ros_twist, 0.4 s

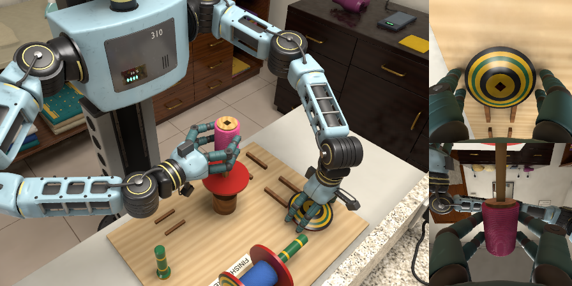R 420 -6 251, -4 100 1, -100 -4 -1, 47, tips 19 -31 130, 19 32 131, -19 32 131, -19 -32 131. L 584 152 28, -12 0 -99, 0 -100 0, 112, tips 18 68 130, 19 -68 129, -19 -68 130, -19 68 130. Base. Camera 831 -404 769, -55 49 -68, 66 75 1

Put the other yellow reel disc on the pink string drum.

right_twist: {linear: {x: 0.000, y: 0.000, z: -0.128}, angular: {x: 0.00, y: 0.00, z: 0.00}}
right_gripper: {position: 0.032}
right_thumb: {thumb_x: 0.000, thumb_y: 0.000, thumb_z: 0.000}
right_index: {index_x: 0.000, index_y: 0.000, index_z: 0.000}
right_middle: {middle_x: 0.000, middle_y: 0.000, middle_z: 0.000}
right_ring: {ring_x: 0.000, ring_y: 0.000, ring_z: 0.000}
left_twist: {linear: {x: -0.002, y: 0.001, z: -0.002}, angular: {x: 0.00, y: 0.01, z: 0.00}}
left_gripper: {position: 0.092}
left_thumb: {thumb_x: 0.000, thumb_y: -0.029, thumb_z: 0.005}
left_index: {index_x: 0.000, index_y: 0.044, index_z: 0.003}
left_middle: {middle_x: 0.000, middle_y: 0.014, middle_z: 0.004}
left_ring: {ring_x: 0.000, ring_y: -0.020, ring_z: 0.003}
cmd_vel: {linear: {x: 0.000, y: 0.000}, angular: {z: 0.000}}
